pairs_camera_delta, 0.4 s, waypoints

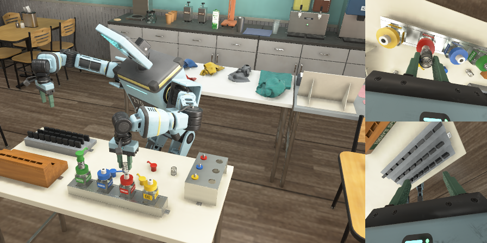R -729 -103 1778, -3 87 49, -74 -34 57, 75. L -241 186 1380, -2 87 49, -96 -15 22, 29. Base. Camera 1049, 3 -87 -49

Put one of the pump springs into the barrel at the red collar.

R: position x=+0 y=-1 z=+0 | L: position x=+0 y=+9 z=+5 rotation rx=-0.2 ry=+0.0 rz=+0.0 grip=-3 | base forward=+0 left=+0 turn_left=+0.0
